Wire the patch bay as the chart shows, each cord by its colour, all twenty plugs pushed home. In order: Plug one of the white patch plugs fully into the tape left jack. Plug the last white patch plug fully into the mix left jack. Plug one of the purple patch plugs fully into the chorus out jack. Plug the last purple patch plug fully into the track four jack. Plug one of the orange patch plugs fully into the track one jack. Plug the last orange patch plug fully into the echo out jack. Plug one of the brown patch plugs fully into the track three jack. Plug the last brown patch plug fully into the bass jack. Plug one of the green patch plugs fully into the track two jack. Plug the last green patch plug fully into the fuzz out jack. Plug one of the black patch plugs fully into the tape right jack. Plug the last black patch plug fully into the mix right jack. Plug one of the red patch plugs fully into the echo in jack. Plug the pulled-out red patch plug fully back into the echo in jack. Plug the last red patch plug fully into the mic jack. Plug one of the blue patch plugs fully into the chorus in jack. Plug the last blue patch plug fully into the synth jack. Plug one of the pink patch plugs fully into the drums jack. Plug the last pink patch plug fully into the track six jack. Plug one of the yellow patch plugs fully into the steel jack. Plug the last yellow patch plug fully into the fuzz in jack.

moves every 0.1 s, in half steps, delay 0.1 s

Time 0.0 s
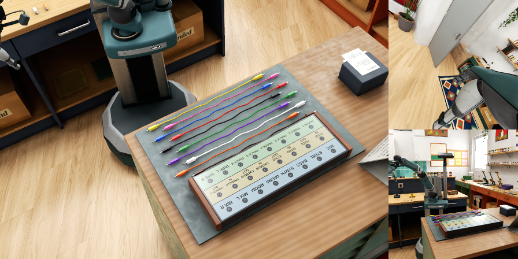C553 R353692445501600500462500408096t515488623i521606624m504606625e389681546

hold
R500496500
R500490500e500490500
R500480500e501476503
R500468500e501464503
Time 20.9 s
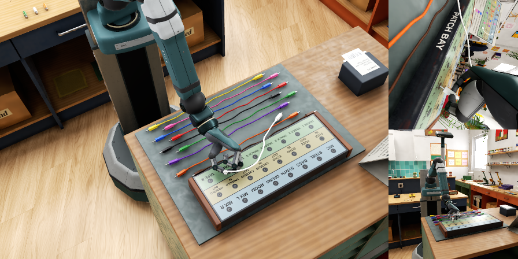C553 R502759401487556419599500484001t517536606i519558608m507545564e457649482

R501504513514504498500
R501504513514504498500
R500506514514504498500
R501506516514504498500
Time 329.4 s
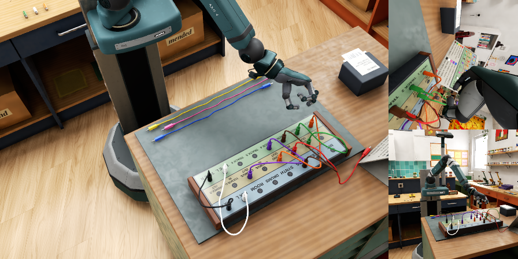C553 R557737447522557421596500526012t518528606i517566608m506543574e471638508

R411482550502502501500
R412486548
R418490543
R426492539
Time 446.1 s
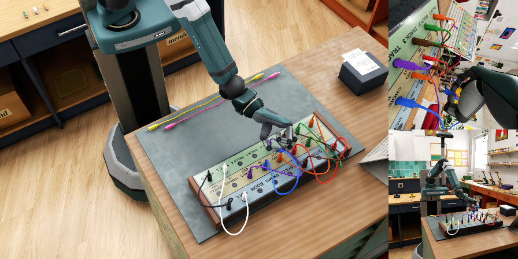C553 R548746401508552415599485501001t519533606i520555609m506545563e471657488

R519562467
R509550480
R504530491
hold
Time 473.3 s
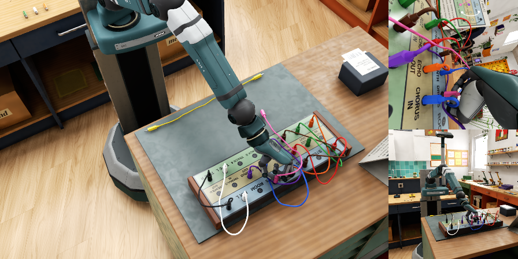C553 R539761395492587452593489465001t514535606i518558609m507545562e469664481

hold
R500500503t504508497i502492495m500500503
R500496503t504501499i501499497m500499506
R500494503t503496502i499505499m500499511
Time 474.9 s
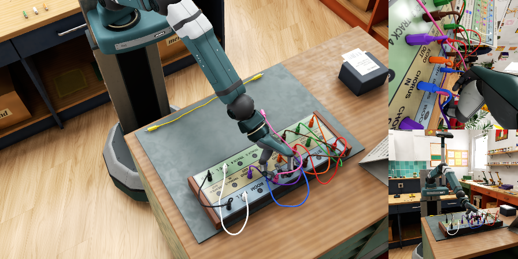C553 R539756394493571430599500489008t518531606i518563608m506544576e469661483

Rm500500499
Rm500500498
hold
Rm500499499
R499498502
hold
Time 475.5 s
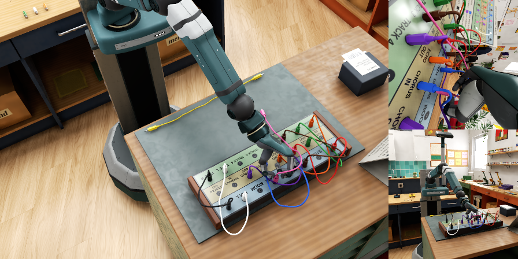C553 R539756394493571430599500489007t518531606i518563608m506544574e469661483

hold
hold
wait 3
Rt500505500i501495500
hold
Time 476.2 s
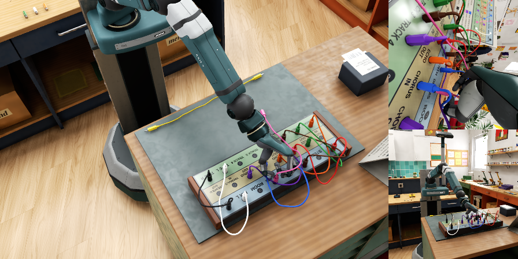C553 R539755394493571430599500489007t518531606i518563608m506543574e469661483

Ri501495500
Ri500495500
R502500501i500495500
Rt499502500i500495499
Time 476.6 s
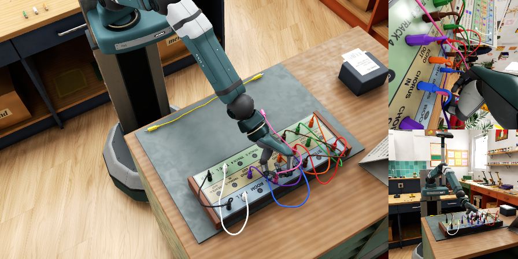C553 R539756394493571430599500489000t518536606i519556608m506543574e469661483

Rt500497500i501495499
Ri501495499
Rt501503498i501497498m500500499
Rt500506498i500497498m500500498
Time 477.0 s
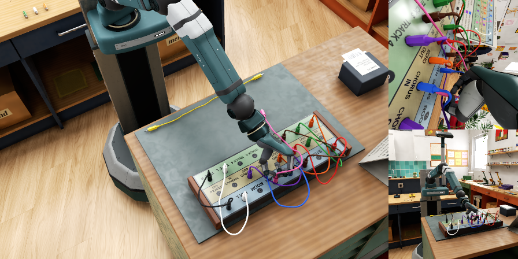C553 R540755394493572430599500489000t518533606i519551608m506543574e469661483

R497502500t500507498
R497504500t500506497i501496497m500500498
R498506499t500507497i501494497m500500498
R500508500t501507497
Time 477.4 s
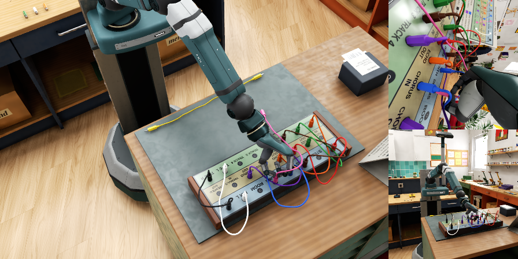C553 R539756394493571430599500489000t518536606i519552608m506543572e469661483

Rt501508496i501493496m500500498
hold
Rt502509496i502492495
hold
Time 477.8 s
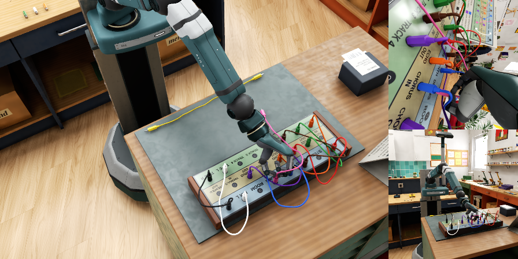C553 R540756394493571430599499489000t517536606i519553608m506543569e469661483

Rt502510495i502490494m500501499
hold
Rt502512494i500489493
hold
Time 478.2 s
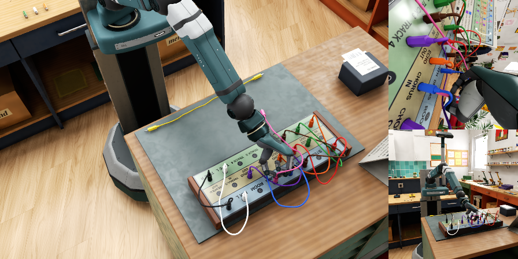C553 R540756394493571430599500489000t516536606i519553608m506544568e469661483

hold
R500508500t503513493i503488492m500500499
R500510503
R499514502t503514492i503487491
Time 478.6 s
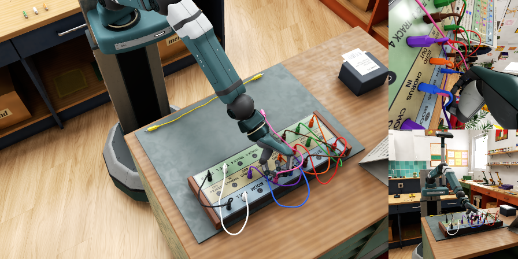C553 R540756395493571430599499489000t516536606i519553608m507544568e469661483

R498520499
R498522499
R497524500t504516491i503485490m500500499
R496526499
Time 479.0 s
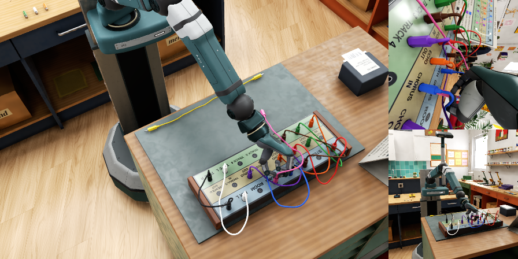C553 R540756395493571430599499489000t515536606i519553608m507544567e469662483

R496528499
R496528499t504517490i503484489m500500499
hold
R497518500t504518489i503483488m500500499
R499508502
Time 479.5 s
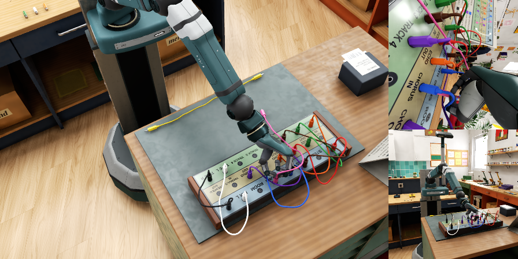C553 R540757395493571430599499489000t516536606i519553608m507544566e469662483

R499506502t505519488i504482487m500500499
hold
Rt505520487i504481486m500500499
hold
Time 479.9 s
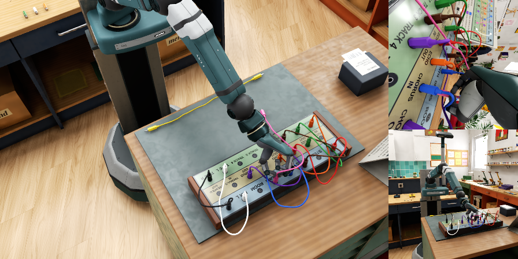C553 R540757395493571430599499489000t516536606i519553608m507544565e469661483

Rt505521486i505480485
R500506500
Rt505523485i505480484m500501499
R500510500i505479483
